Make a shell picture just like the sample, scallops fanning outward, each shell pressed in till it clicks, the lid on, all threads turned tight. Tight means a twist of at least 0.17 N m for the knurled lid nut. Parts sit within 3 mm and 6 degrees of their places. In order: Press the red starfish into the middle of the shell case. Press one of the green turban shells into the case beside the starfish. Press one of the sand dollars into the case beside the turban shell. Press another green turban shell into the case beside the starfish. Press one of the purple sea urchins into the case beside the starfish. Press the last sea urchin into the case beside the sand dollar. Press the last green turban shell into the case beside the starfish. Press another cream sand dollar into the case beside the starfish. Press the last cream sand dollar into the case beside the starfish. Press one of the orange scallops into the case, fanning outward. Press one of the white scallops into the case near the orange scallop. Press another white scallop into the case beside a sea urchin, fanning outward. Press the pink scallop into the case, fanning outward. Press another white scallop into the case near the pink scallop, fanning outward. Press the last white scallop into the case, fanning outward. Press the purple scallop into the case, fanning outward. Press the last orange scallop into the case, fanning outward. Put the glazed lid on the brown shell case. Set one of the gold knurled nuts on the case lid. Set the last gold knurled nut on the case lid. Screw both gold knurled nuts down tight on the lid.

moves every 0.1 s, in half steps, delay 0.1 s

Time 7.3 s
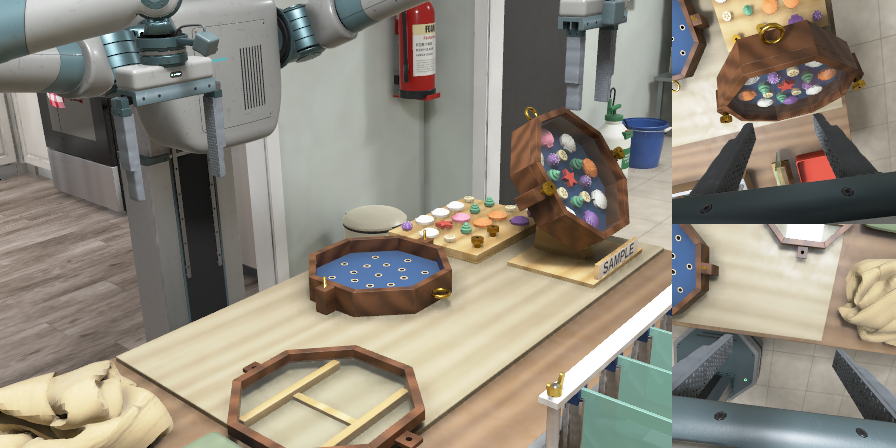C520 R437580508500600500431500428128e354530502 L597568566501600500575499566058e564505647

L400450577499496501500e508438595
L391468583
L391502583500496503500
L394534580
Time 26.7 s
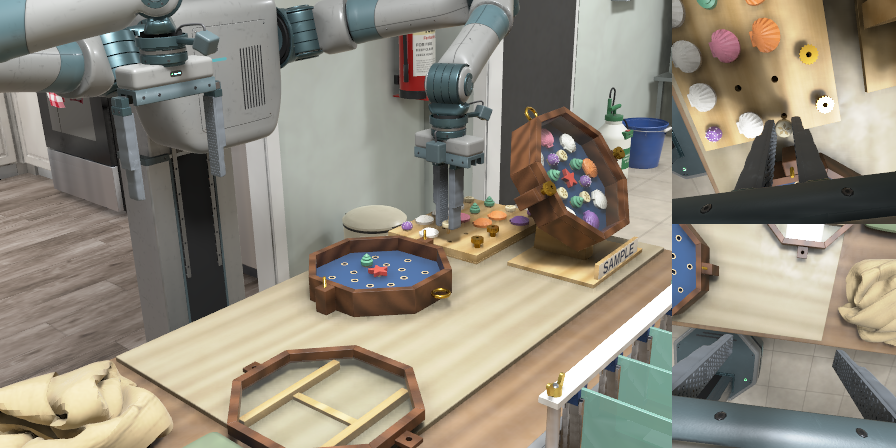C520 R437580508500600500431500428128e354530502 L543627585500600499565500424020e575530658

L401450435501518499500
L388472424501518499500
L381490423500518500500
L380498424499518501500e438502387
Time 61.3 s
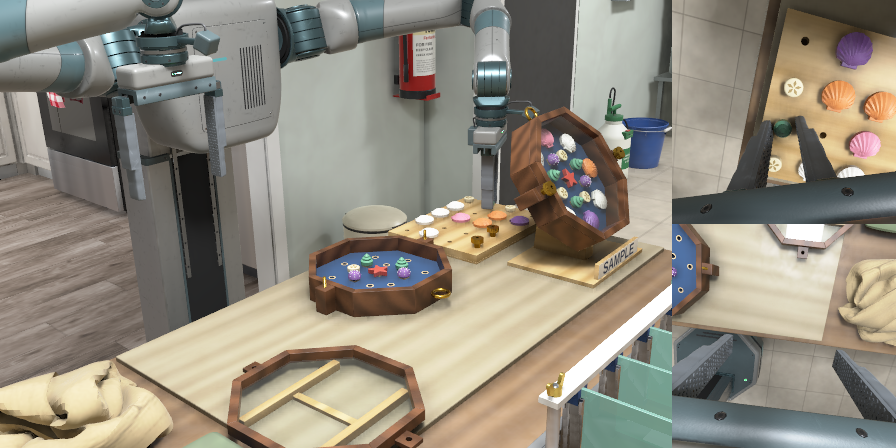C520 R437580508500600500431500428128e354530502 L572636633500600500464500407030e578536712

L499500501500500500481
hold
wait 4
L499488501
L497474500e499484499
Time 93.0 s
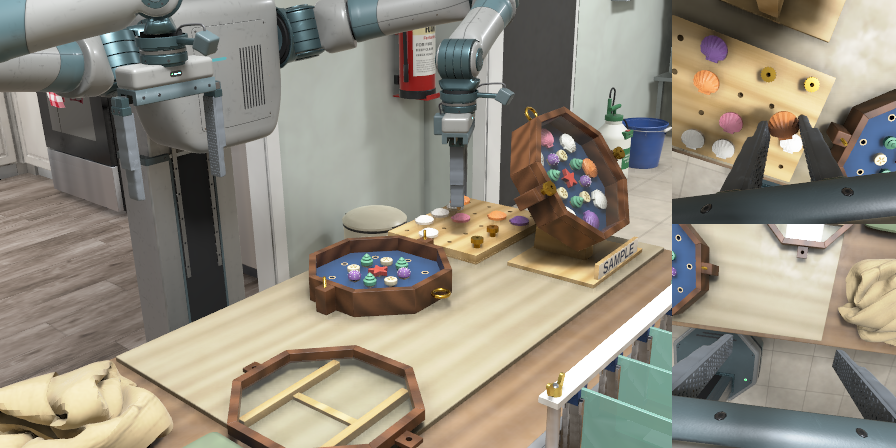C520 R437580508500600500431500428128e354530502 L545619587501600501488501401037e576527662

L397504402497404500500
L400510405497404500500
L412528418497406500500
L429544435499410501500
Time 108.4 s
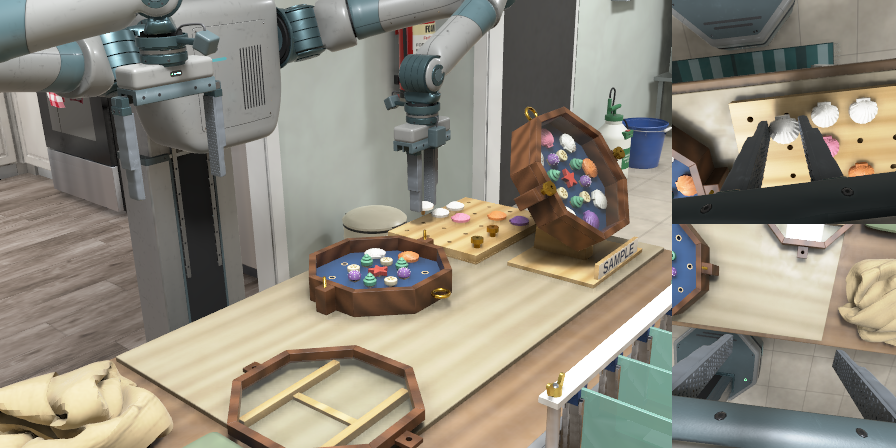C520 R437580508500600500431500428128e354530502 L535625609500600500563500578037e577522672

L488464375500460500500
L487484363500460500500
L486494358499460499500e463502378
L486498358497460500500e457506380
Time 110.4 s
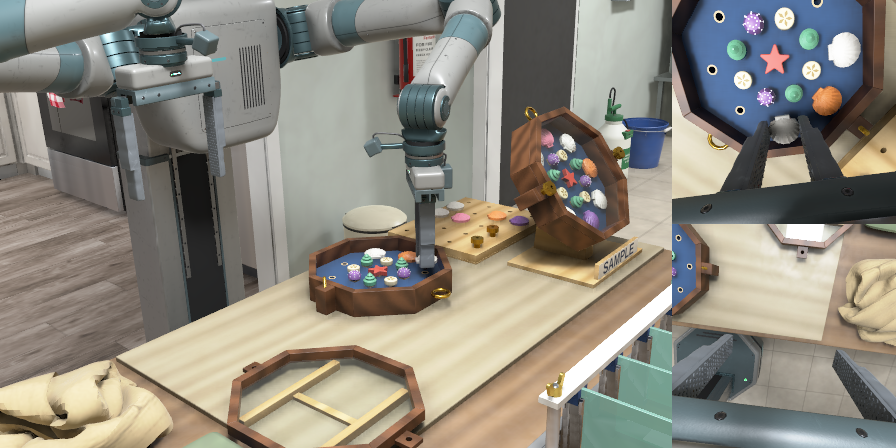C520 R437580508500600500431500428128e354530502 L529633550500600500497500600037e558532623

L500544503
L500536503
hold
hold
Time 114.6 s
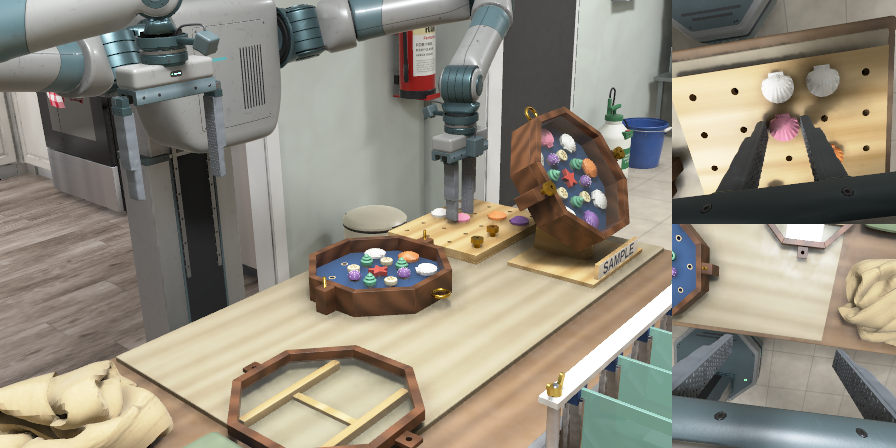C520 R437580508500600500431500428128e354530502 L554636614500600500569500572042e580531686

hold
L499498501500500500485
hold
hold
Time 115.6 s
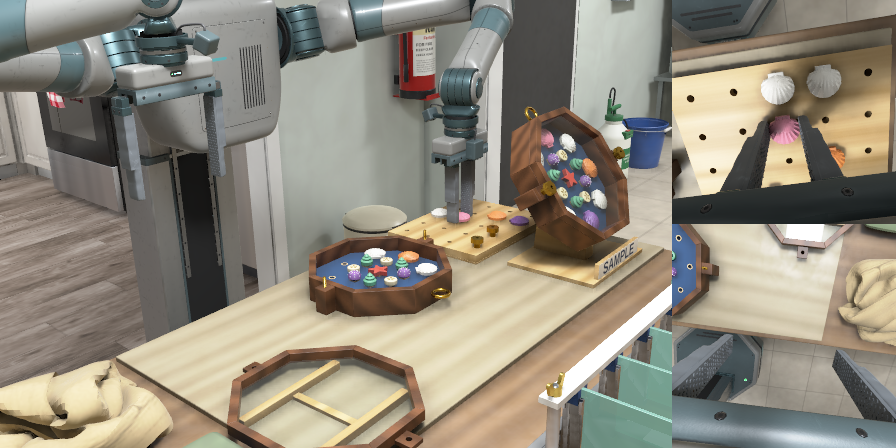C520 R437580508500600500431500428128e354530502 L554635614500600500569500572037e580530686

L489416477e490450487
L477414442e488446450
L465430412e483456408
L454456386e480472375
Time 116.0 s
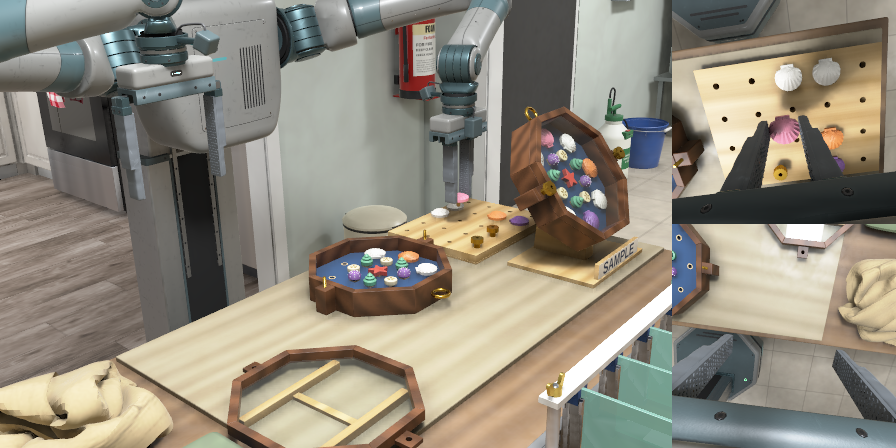C520 R437580508500600500431500428128e354530502 L551621606500600500569500572037e578522680

L449478372e476486365
L447492367e470498362
L447498367e463504364
L449498369
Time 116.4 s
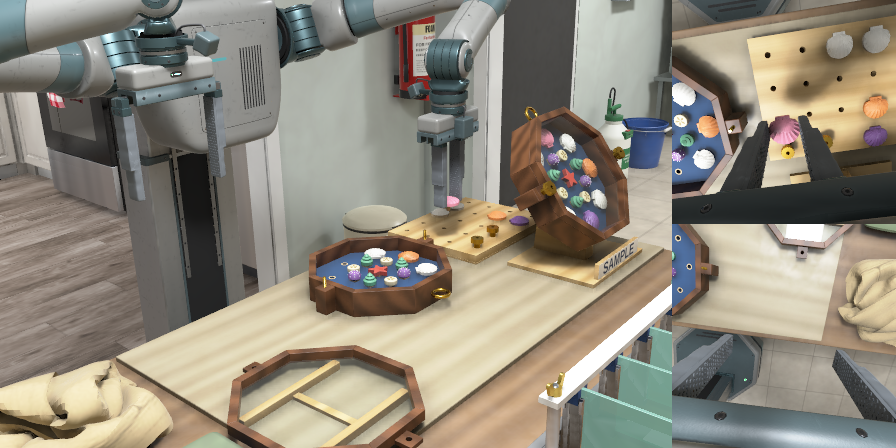C520 R437580508500600500431500428128e354530502 L542619583500600501569499572037e573520656

L447498370
L449498369
L446500369
L449504369497498500500
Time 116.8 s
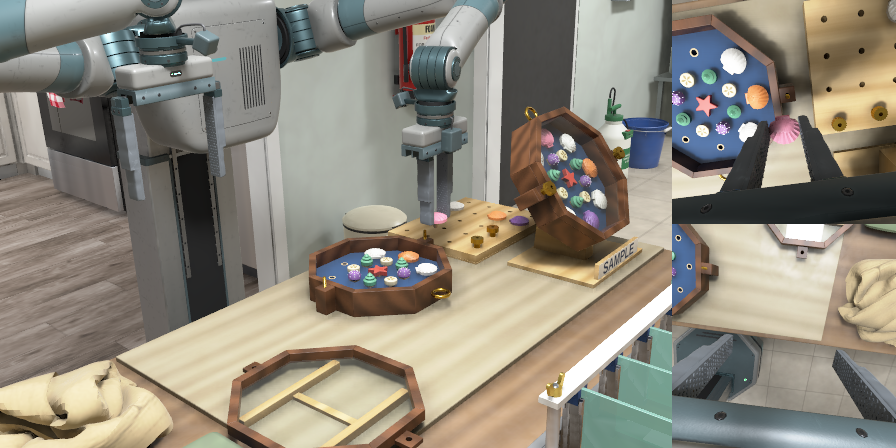C520 R437580508500600500431500428128e354530502 L533619561500600501569499572037e564523634

L449508372
L455526385
L462544406
L476550440
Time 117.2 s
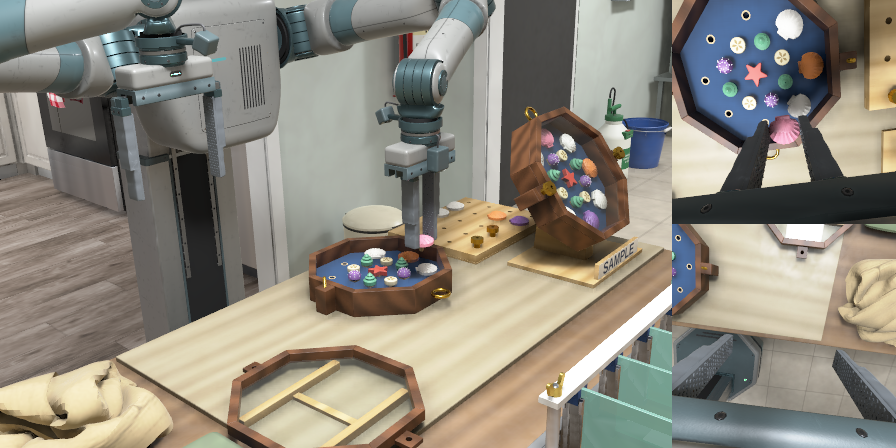C520 R437580508500600500431500428128e354530502 L526622542500600501568499573037e555527620

L488544470
L499528490
hold
hold
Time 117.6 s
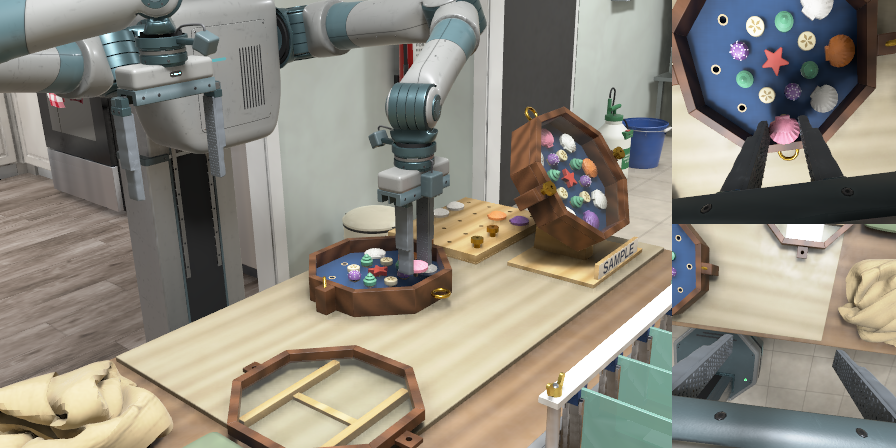C520 R437580508500600500431500428128e354530502 L524629536500600500568500573037e550534613

hold
hold
hold
L500496506
hold
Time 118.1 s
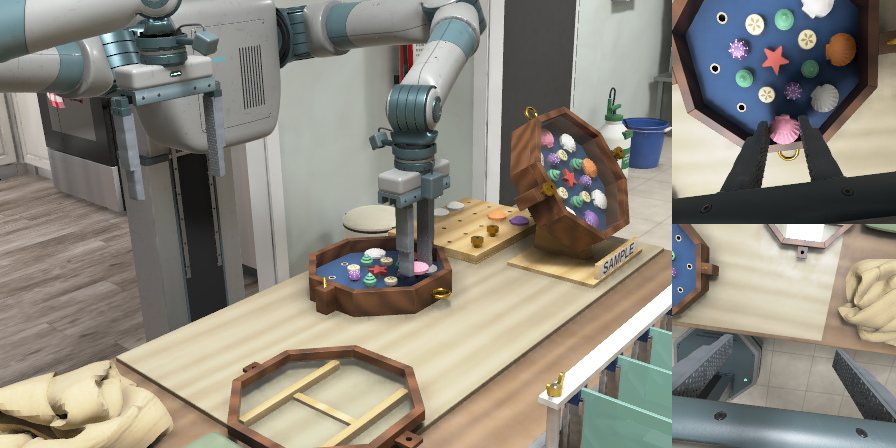C520 R437580508500600500431500428128e354530502 L524629536500600500568500573037e550534613

hold
hold
L499512504
L499526504e493514490
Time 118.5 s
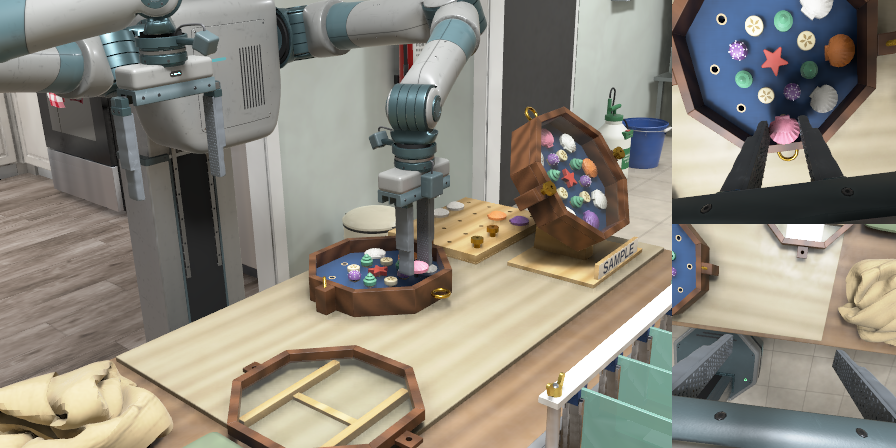C520 R437580508500600500431500428128e354530502 L524629536500600500568500573037e550534613

L499536504
L500538503
L500542503
L501546504
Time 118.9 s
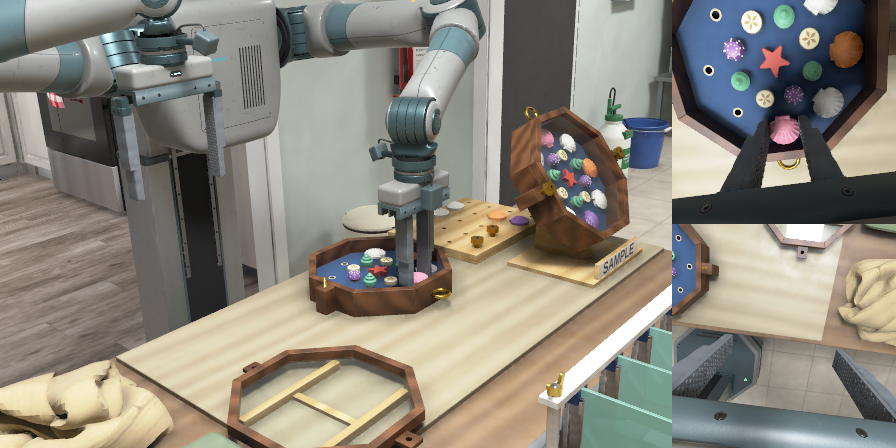C520 R437580508500600500431500428128e354530502 L523636536500600500568500573037e549538612

L501536504
hold
hold
hold
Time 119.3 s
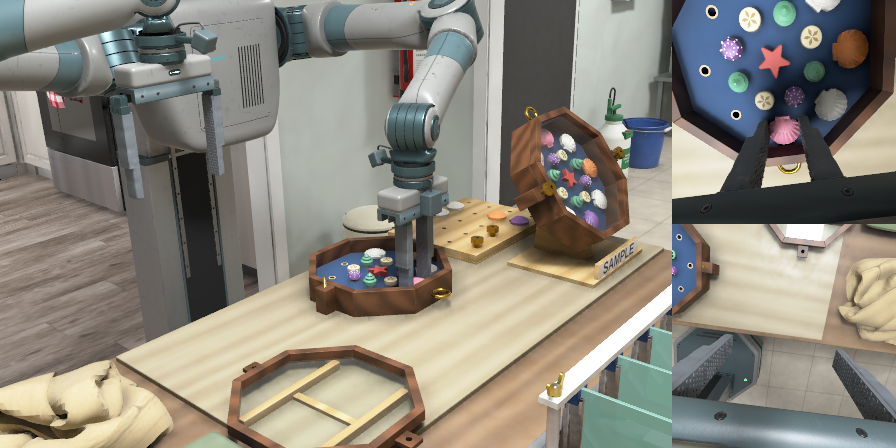C520 R436580508500600500431500428128e354530502 L523636536501600499568500573037e549538611

hold
hold
L501514504
L501500504501500501510
L501498504501500501505
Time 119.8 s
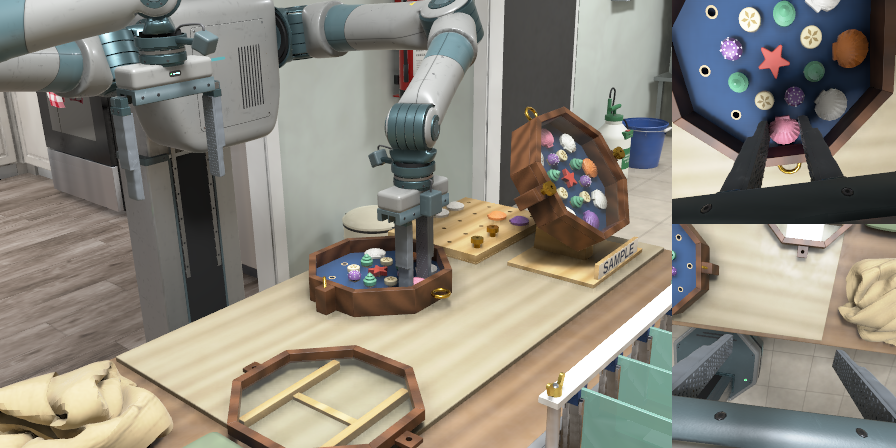C520 R437581508500600500431500428128e354530502 L524637536500600500568500573047e549539612

L500490503
L499480504
L498462507
L504440521
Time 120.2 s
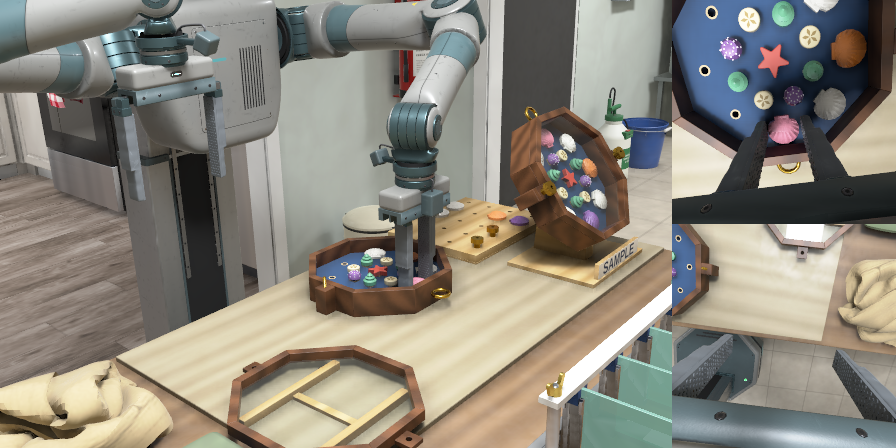C520 R437580508500600500431500428128e354530502 L524635536500600500568500573042e549537612

L509424544
L520432581
L526452611
L531476634
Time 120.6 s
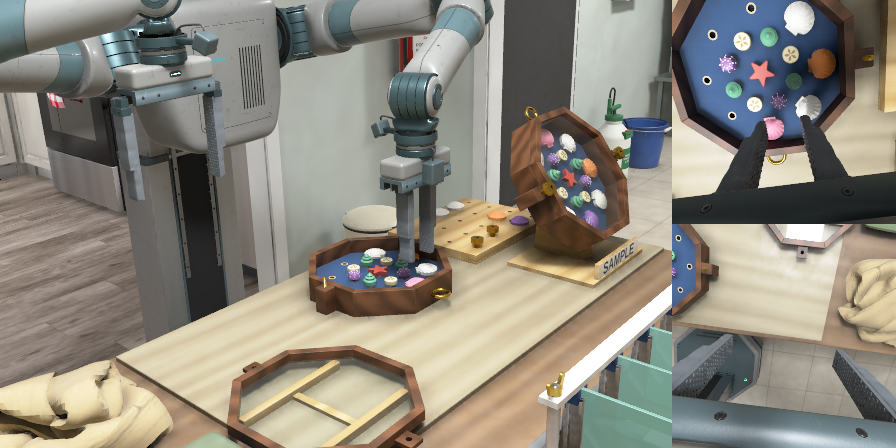C520 R437580508500600500431500428128e354530502 L526624544500600500568500573042e554530618

L533490641
L533496643e557474606
L533498643
L533498643
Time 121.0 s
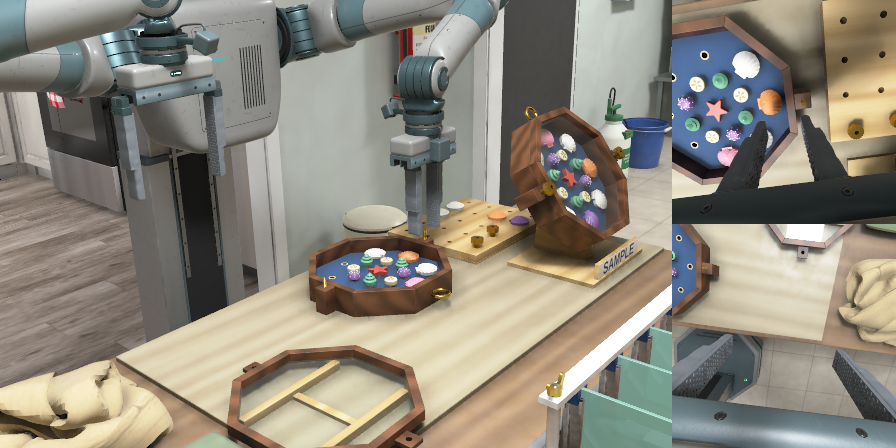C520 R437580508500600500431500428128e354530502 L532622570500600499568500573042e567522641

L533500643
L533500643
L534500642e533496626
L534500642
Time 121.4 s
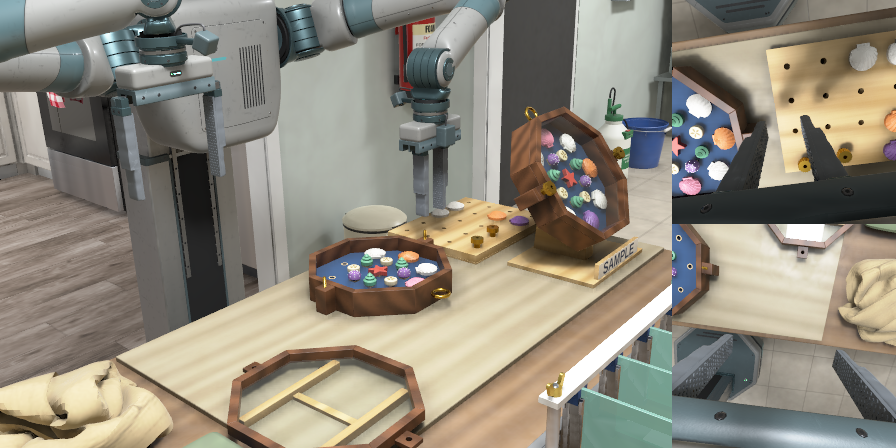C520 R437580508500600500431500428128e354530502 L538622594500600499568501573042e575521664

L533504641501502499500
L530512632
L525522618
L518532585
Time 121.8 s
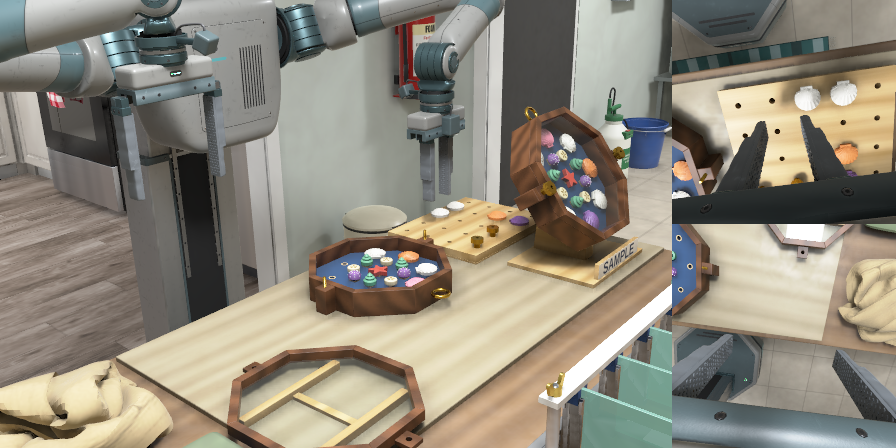C520 R437580508500600500431500428128e354530502 L543624617501600499569500572042e578523687

L510532551e508546548
L505524523e507538521
hold
hold
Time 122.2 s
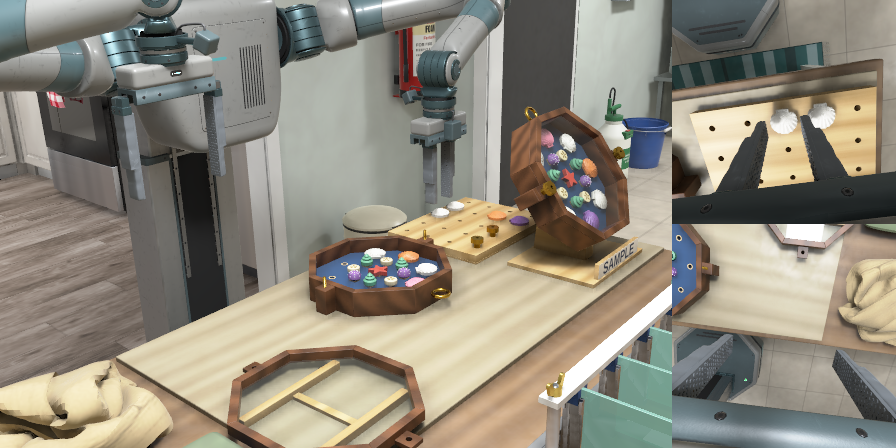C520 R437580508500600500431500428128e354530502 L545629623500600500569500572042e579529694

hold
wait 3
L499500499
hold
hold
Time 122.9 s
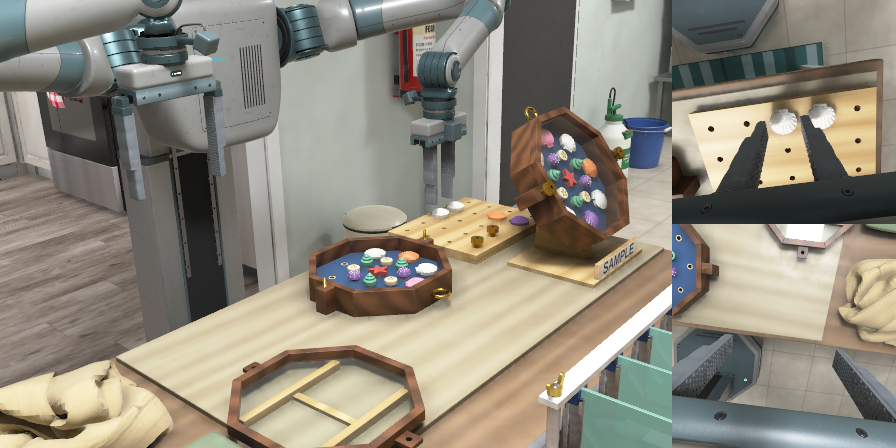C520 R437580508500600500431500428128e354530502 L545629623501600500569500572042e579529693

hold
hold
L499520504
L499538504
L497546503
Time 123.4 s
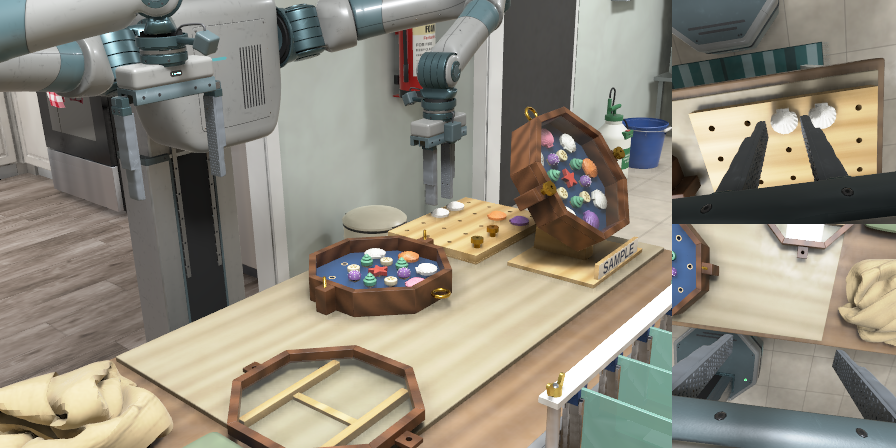C520 R437580508500600500431500428128e354530502 L544630623501600500569500572042e580531693

L500536500
hold
hold
hold
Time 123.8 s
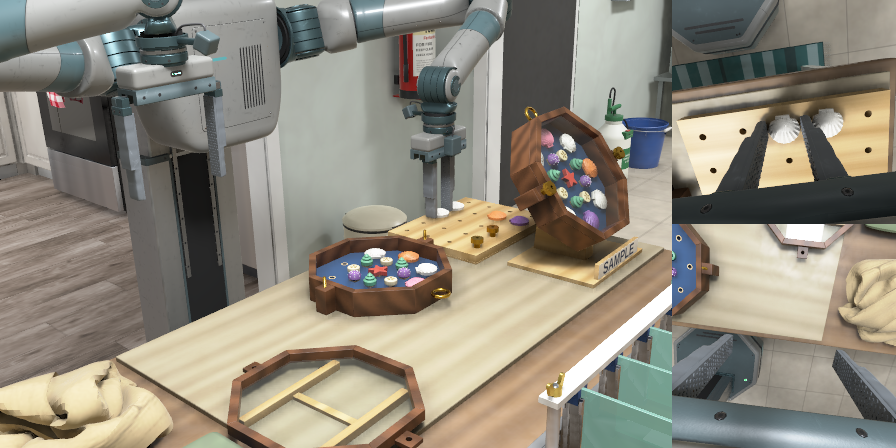C520 R437580508500600500431500428128e354530502 L544636623500600500569500572042e580534691

L499500501500500500485
hold
hold
hold
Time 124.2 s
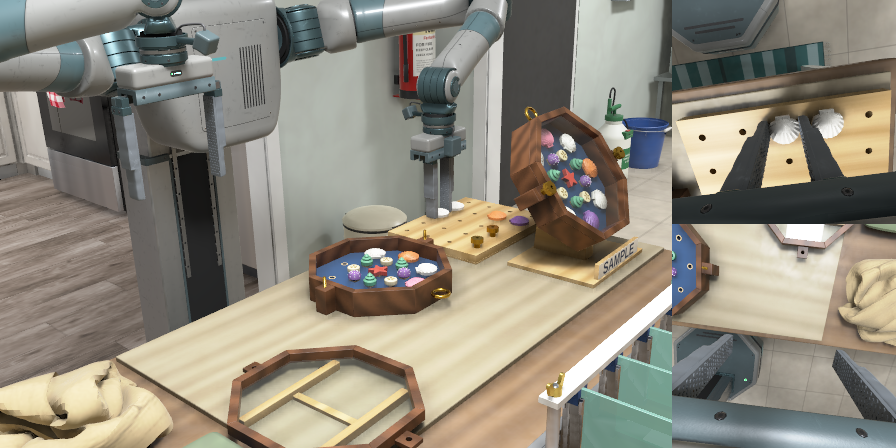C520 R437580508500600500431500428128e354530502 L544636623501600500569499572037e580534691

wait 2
L499490501
L499478501
L499454499500502500500
L495434491500506500500e494458500
L485420464500514500500e492446469
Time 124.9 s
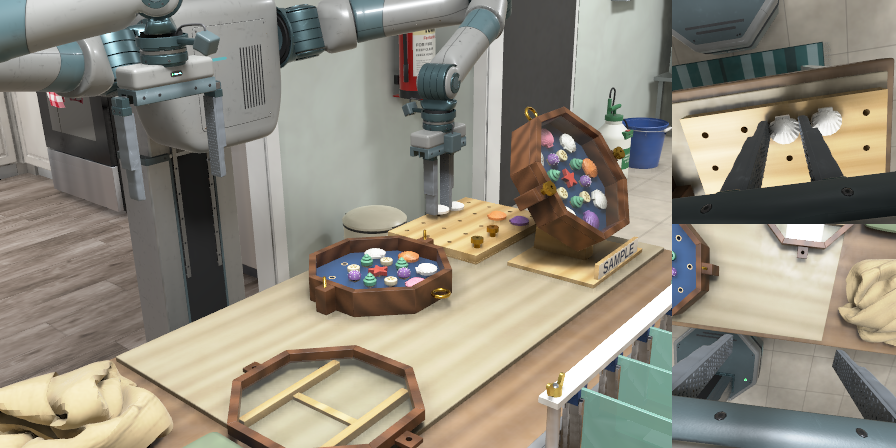C520 R437580508500600500431500428128e354530502 L544632622501600500570500572037e580530692

L473420434500520500500e490444432
L461440402500524500500e488454392
L454464380501526501500e484474365
L450484370500528500500e477486352
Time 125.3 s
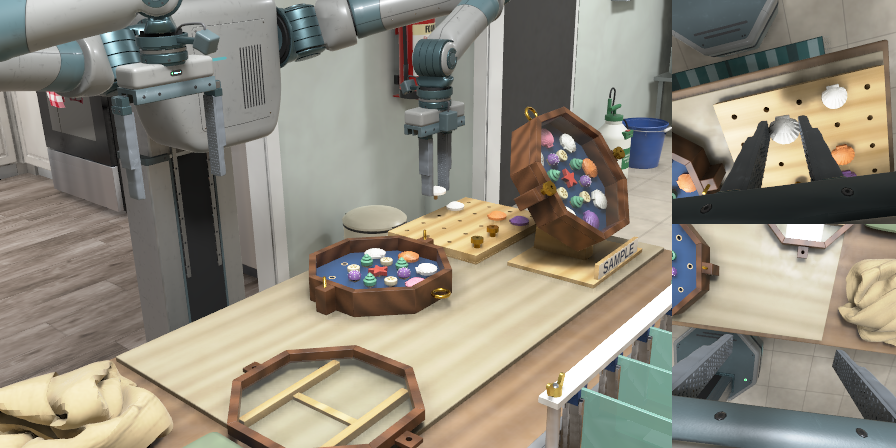C520 R437580508500600500431500428128e354530502 L541621613501600500576500565037e578523683

L449494369499528501500e472498355
L447498370497528500500e464506359
L449498369497528500500e459510365
L449498369497528500500e453512370
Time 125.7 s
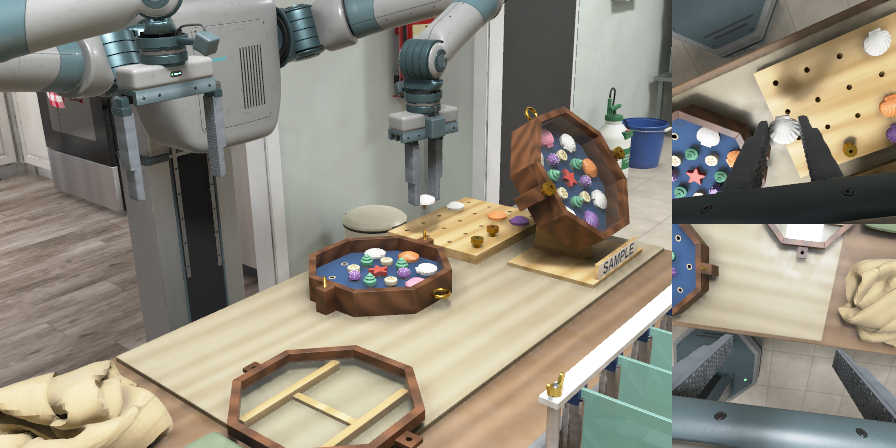C520 R437580508500600500431500428128e354530502 L532619591500600501586499552037e574521658

L450498368499528501500e449514377
L449500369499528501500
L450498368497528500500
L449500369497528500500
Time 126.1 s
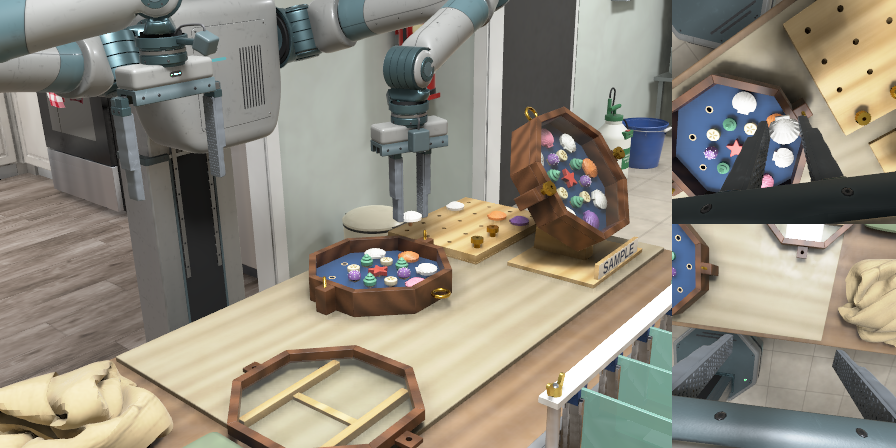C520 R437580508500600500431500428128e354530502 L523619565500600501594500535037e562524631

L450500370497528500500
L450508373497528500500
L454516380497526500500
L464532402499526499500
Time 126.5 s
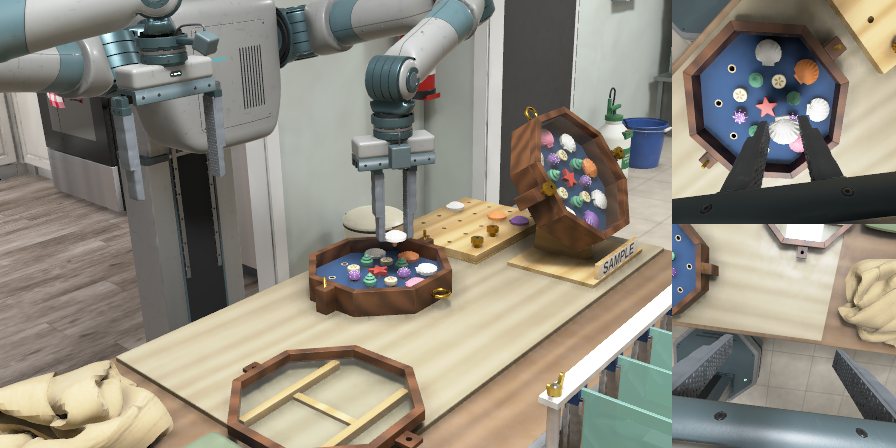C520 R437580508500600500431500428128e354530502 L514620542499600501598500519037e549530613

L476546429499524499500
L487546460497520500500
L495538483496514499500
L500522497497508500500
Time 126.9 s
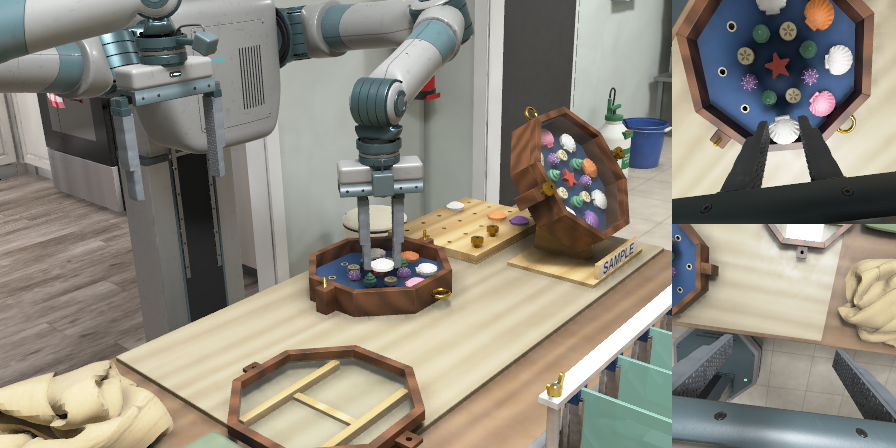C520 R437580508500600500431500428128e354530502 L509627530500600501600500505037e542538606

hold
L500502503500502500500
L500498503
hold
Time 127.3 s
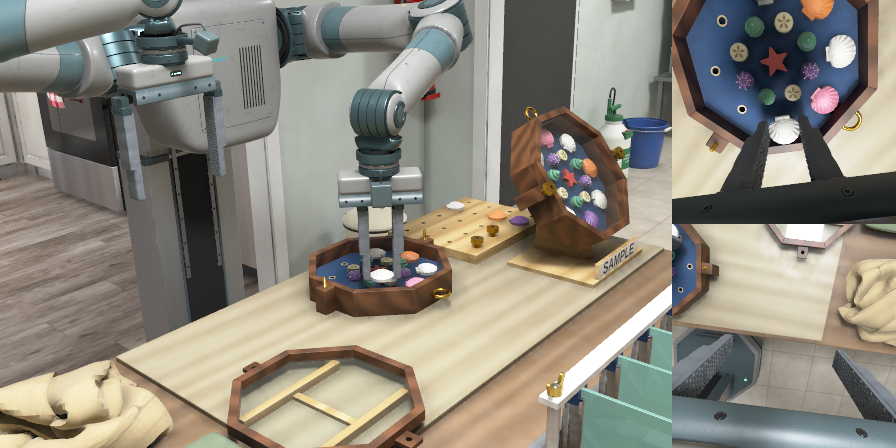C520 R437580508500600500431500428128e354530502 L509629530500600500600500503037e542539605

hold
hold
hold
L501496504
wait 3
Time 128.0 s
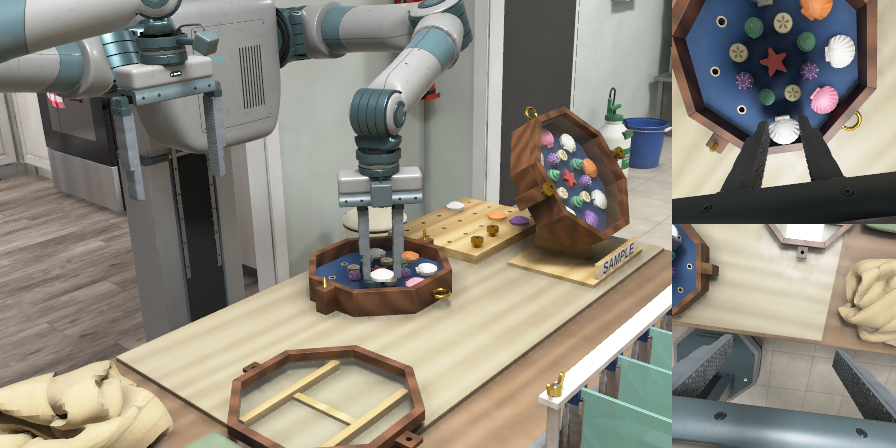C520 R437580508500600500431500428128e354530502 L510629530500600500600500502037e542538606

L500512503
L501528501
L500538500
L500538500
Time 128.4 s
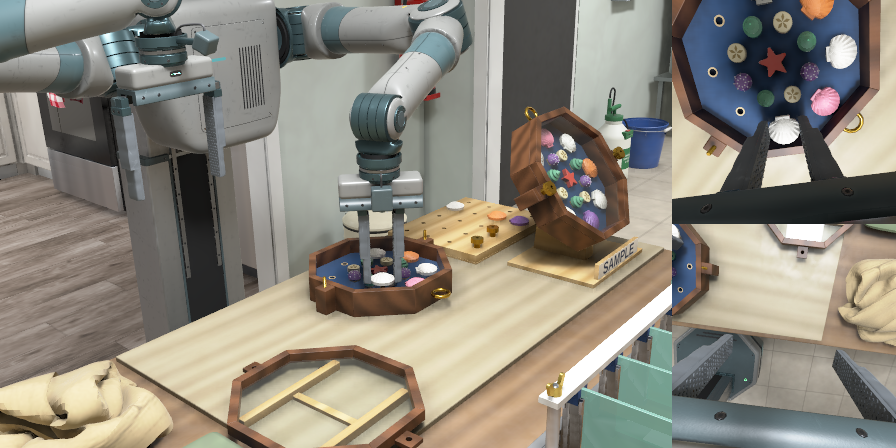C520 R437580508500600500431500428128e354530502 L510633530500600501600500502037e542541605

L499540501
L501546504
L501536504
hold
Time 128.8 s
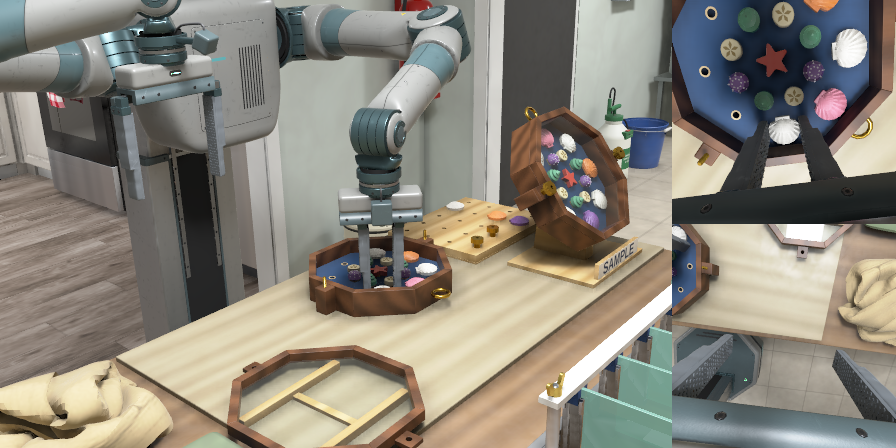C520 R436580509500600500431500428128e354530502 L509636530501600499600499502037e542543605

hold
hold
hold
hold
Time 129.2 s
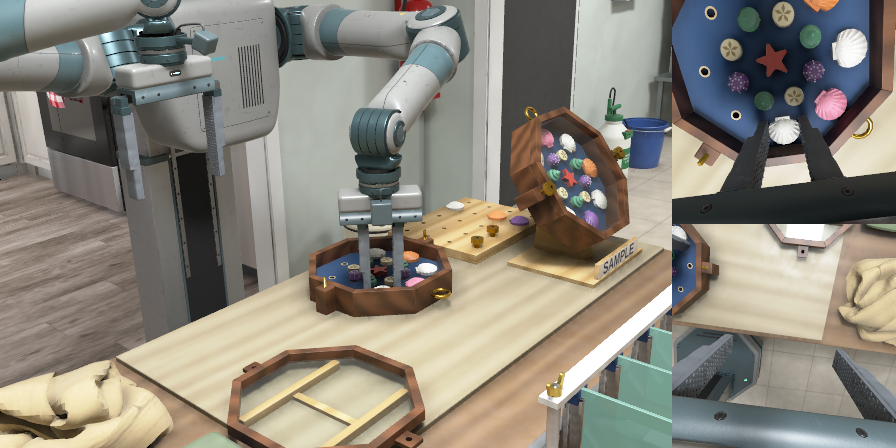C520 R437580508500600500431500428128e354530502 L509636530500600499600500502037e542544605

L501514504
L501502504501500499510
L501498504501500499505
L500490503500500500500
L501480504
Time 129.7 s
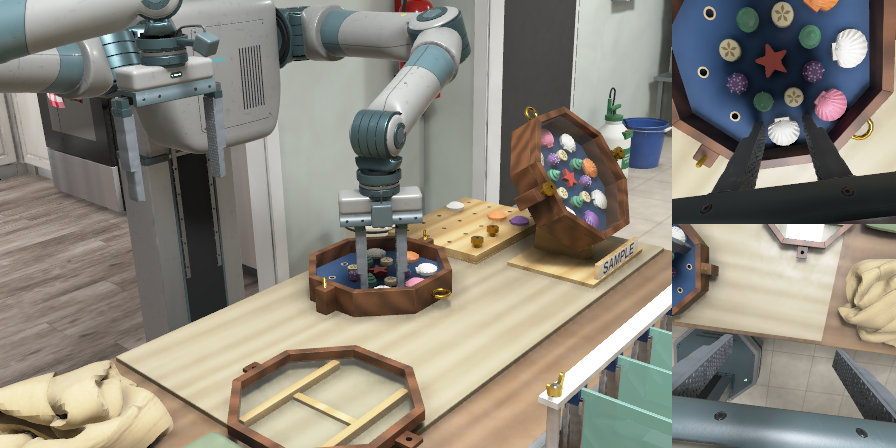C520 R437581508500600500431500428128e354530502 L509637530500600500600500502042e542544605

L501466507e500478500
L507444519500496500500
L515428536500492500500
L528432570500486500500
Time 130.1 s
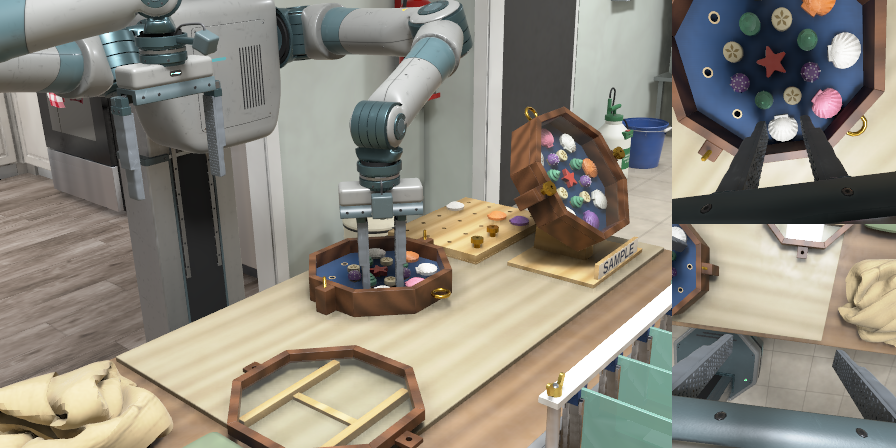C520 R437580508500600500431500428128e354530502 L510631531500600500600500503042e544537607

L542448601500480500500
L550470624500476500500
L556486633500474500500
L555496635501472501500e574476606
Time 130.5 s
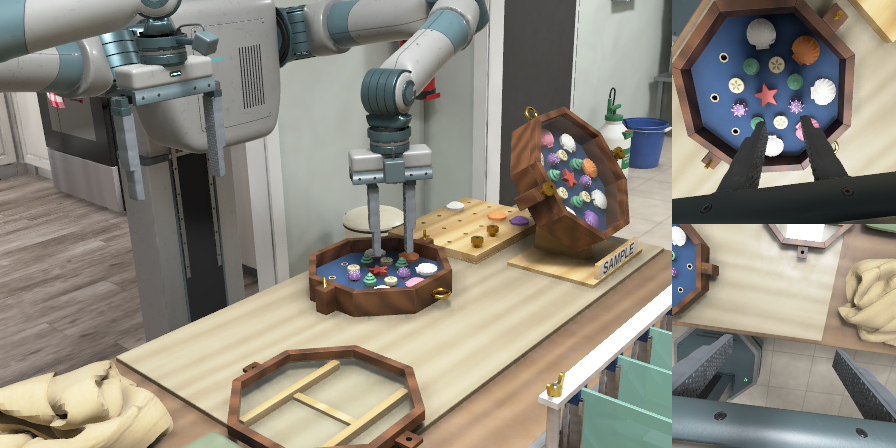C520 R437580508500600500431500428128e354530502 L516623545501600499599499513042e553531618

L557500637501472501500e570478613
L557500637501472501500
L557498637501472501500
L555500635501472501500
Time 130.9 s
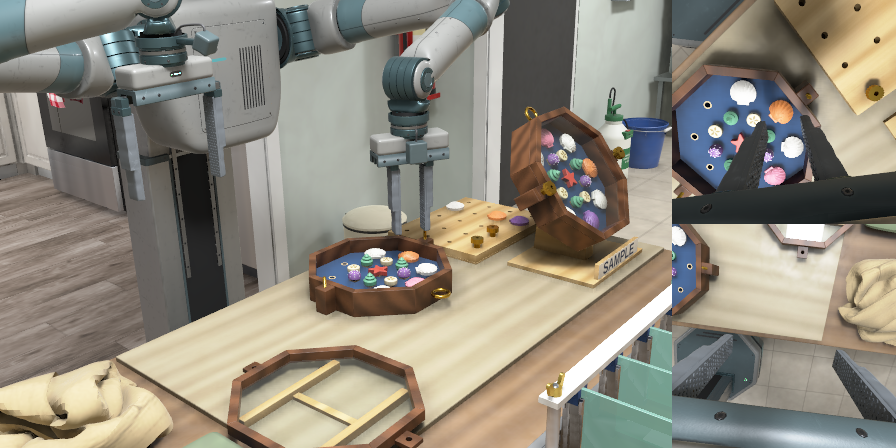C520 R437580508500600500431500428128e354530502 L527622570500600499595500531042e569526642

L555500635503472500500
L555500635503472500500e540494628
L557498634503472500500e534492636
L557498634501472501500e526500639
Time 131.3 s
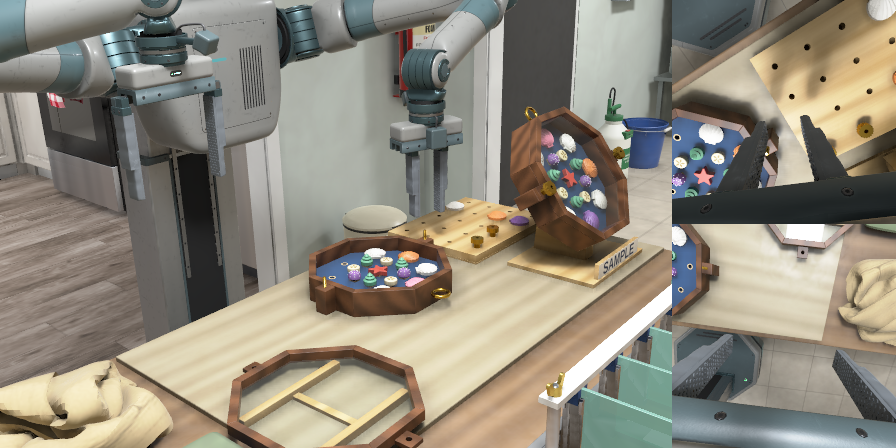C520 R437580508500600500431500428128e354530502 L537623593500600499589500546042e576524665

L557500634500472500500e519504646
L555502635501472499500
L556504633501472499500
L549512623503472500500
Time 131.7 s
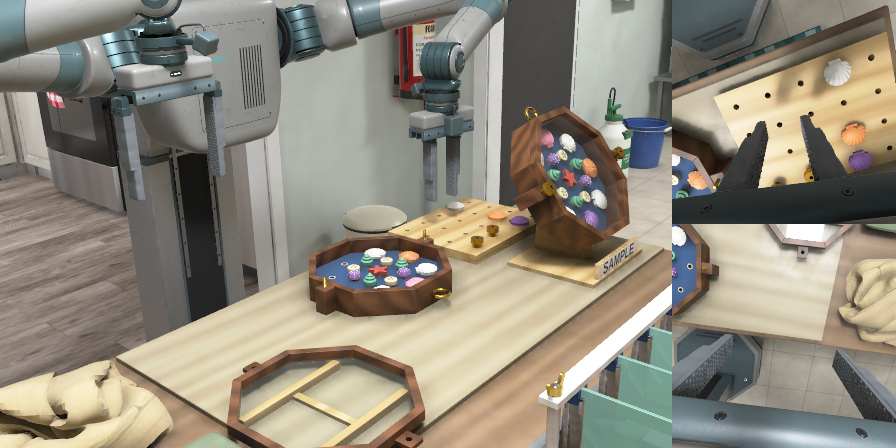C520 R437580508500600500431500428128e354530502 L545623612500600499581500558042e579525685

L543524605501474501500
L530530574500480500500
L516532543501486499500
L507522519e500506506
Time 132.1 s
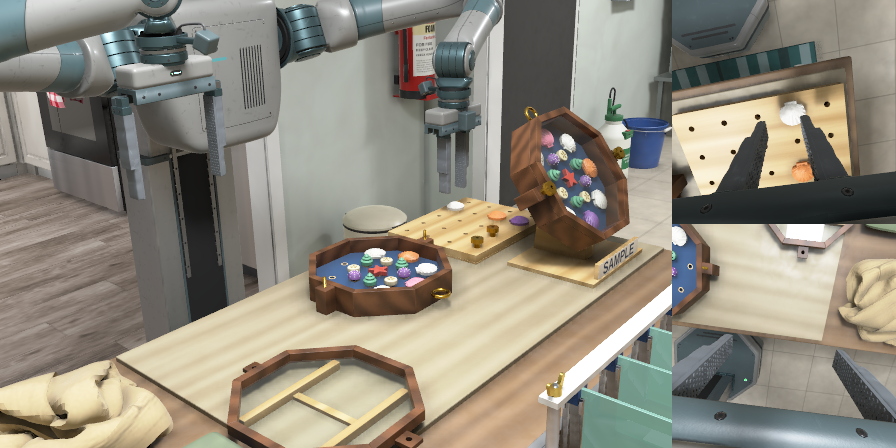C520 R437580508500600500431500428128e354530502 L553627632500600499570501571042e578531709

hold
hold
L499498501500500500500
hold
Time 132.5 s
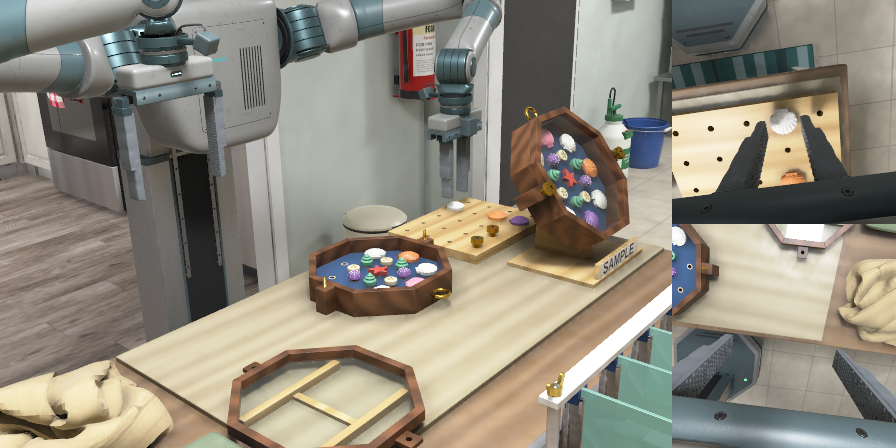C520 R437580508500600500431500428128e354530502 L554629633500600500569500572042e578531709

L499498501
hold
hold
L499500499
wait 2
L497498500
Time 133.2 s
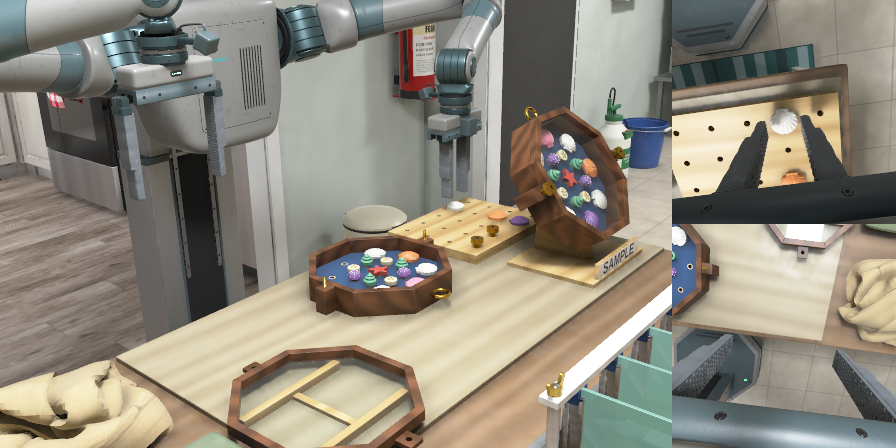C520 R437580508500600500431500428128e354530502 L554629633500600500569500572042e578531708

hold
hold
hold
L497520503
L497538503
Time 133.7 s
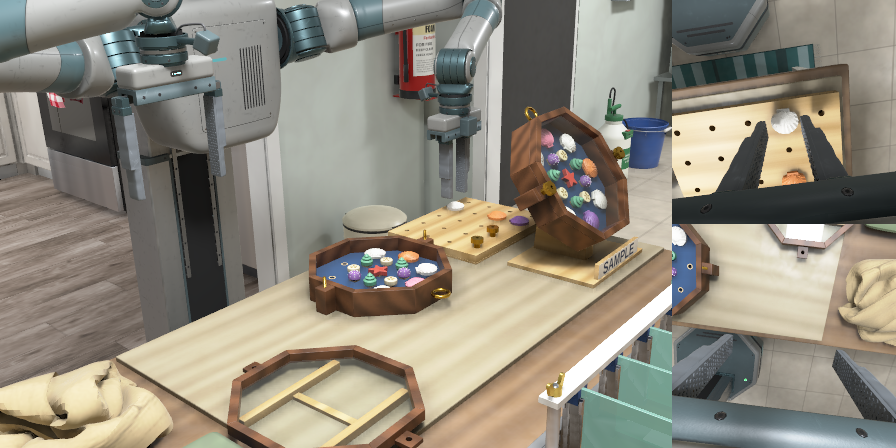C520 R437580508500600500431500428128e354530502 L554629632500600500569500572042e578531708

L497546503
L499536501e506526494
L500520503e503522497
hold
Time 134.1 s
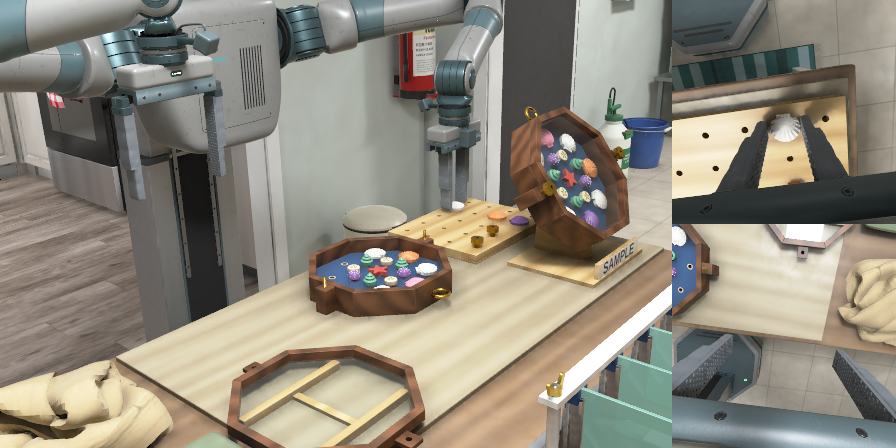C520 R437580508500600500431500428128e354530502 L553636632500600500569500572042e579536707

hold
L499498501500500500485
hold
hold
